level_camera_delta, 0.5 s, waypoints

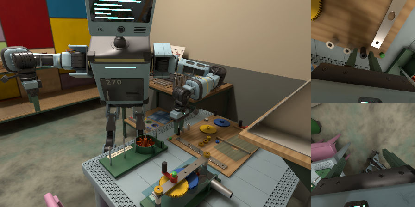R -559 377 823, 0 100 -1, -65 1 76, 110. L 138 547 904, 0 100 1, -67 1 -74, 33. Base. Camera 1308, 1 40 92, 100 -2 0

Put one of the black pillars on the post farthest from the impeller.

R500500501 L500504500499501500477 B500500500
